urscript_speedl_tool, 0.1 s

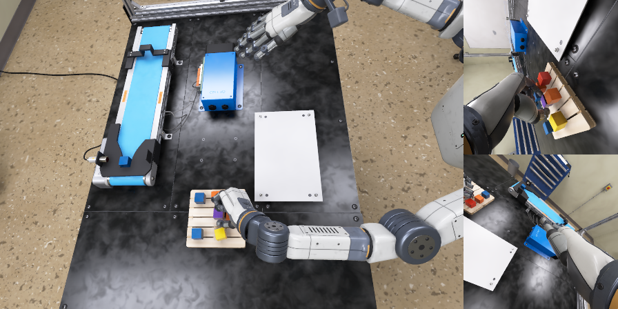R 53 527 502, 0 100 0, -100 0 4, 28, tips 56 104 75, 26 140 101, 5 153 102, -17 145 98, -40 123 85. L -120 708 168, -68 73 -6, 2 -6 -100, 18, tips 15 -24 124, 15 -70 125, 6 -44 74, -10 -40 66, -22 -39 59. Camera 753, -12 90 42, 99 13 0

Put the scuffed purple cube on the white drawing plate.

speedl(in_tool([0.000, 0.000, 0.000, 0.00, 0.00, 0.00]), a=5) # right
rq_move(179) # right
set_thumb([0.000, 0.000, 0.000]) # right
set_index([0.000, 0.000, 0.000]) # right
set_middle([0.000, 0.000, 0.000]) # right
set_ring([0.000, 0.000, 0.000]) # right
set_little([0.000, 0.000, 0.000]) # right
speedl(in_tool([0.027, -0.002, 0.027, 0.00, 0.00, 0.00]), a=5) # left
rq_move(207) # left
set_thumb([0.000, 0.000, 0.000]) # left
set_index([0.000, 0.000, 0.000]) # left
set_middle([0.000, 0.000, 0.000]) # left
set_ring([0.000, 0.000, 0.000]) # left
set_little([0.000, 0.000, 0.000]) # left
